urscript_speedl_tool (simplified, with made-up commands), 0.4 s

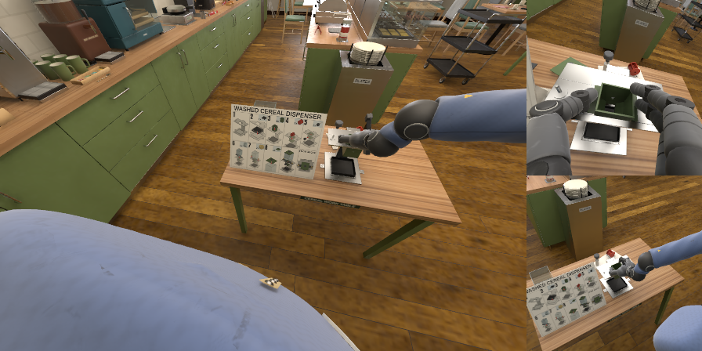R 387 479 584, 21 57 79, 98 -17 -14, 59, tips 0 -40 176, 15 35 177, -15 49 179. Base. Camera 685, 0 78 62, 100 0 0

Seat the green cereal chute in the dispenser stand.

speedl(in_tool([-0.003, 0.000, -0.001, 0.01, -0.02, 0.01]), a=5)
rq_move(111)
set_thumb([0.000, -0.028, -0.001])
set_index([0.000, 0.013, 0.001])
set_middle([0.000, -0.010, -0.001])
set_base([0.000, 0.000, 0.000])
